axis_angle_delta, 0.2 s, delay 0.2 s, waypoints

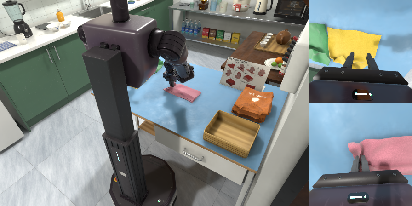R 535 -4 820, 14 -2 -99, -13 -99 0, 6. L 480 292 932, 14 0 -99, -99 0 -14, 39. Base. Camera -665 -573 1739, 66 41 -63, 48 -87 -6

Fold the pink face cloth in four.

right position: -0.1 -0.4 -0.2; rotation: -0.53 0.27 0.80 0.3; gripper: 0.4
left position: 0.1 0.0 0.0; rotation: -0.50 0.87 -0.04 0.6
base: 0.0 0.0 0.0
